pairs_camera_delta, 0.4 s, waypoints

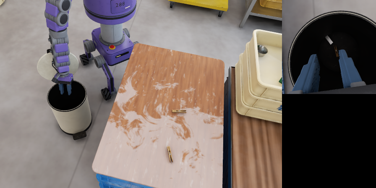R -465 -12 1445, -6 83 55, -99 -10 5, 36. Base. Camera 1607, 6 -58 -81

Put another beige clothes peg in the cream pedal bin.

position x=+88 y=+16 z=-104 rotation rx=-7.6 ry=-12.4 rz=-20.1 | base forward=+0 left=+0 turn_left=+0.0
